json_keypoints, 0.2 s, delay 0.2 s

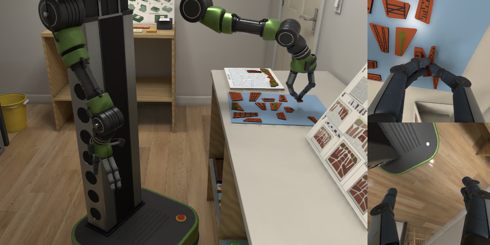R 58 -219 650, 12 -9 -99, 94 -32 14, 126, tips 0 -75 146, 12 74 147, -12 74 147. L 544 315 888, 0 0 -100, 83 56 -1, 2, tips 0 10 144, 12 -6 146, -12 -11 145. Base. Camera 804 -941 1347, -46 77 -43, 85 52 1
{"right": {"points": [43.5, -208.0, 769.0, -11.0, -195.4, 640.2, 126.1, -241.8, 660.5], "thumb": [0.0, -74.9, 145.6], "index": [11.5, 73.7, 146.7], "middle": [-11.5, 73.7, 146.7]}, "left": {"points": [544.0, 315.9, 1007.5, 552.5, 321.3, 887.5, 534.6, 309.3, 887.6], "thumb": [0.0, 10.2, 143.5], "index": [11.5, -6.4, 145.6], "middle": [-11.5, -10.6, 145.5]}, "base": [0.0, 0.0, 0.000]}

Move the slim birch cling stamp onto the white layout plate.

{"right": {"points": [43.6, -207.9, 769.1, -10.8, -195.3, 640.2, 126.2, -241.7, 660.6], "index": [11.5, 73.6, 146.8], "middle": [-11.5, 73.6, 146.8]}, "left": {"points": [483.9, 384.2, 1010.5, 484.3, 394.2, 890.5, 484.0, 374.0, 890.6], "thumb": [0.0, 2.3, 139.7], "index": [11.5, 0.7, 142.6], "middle": [-11.5, -4.5, 142.6]}}
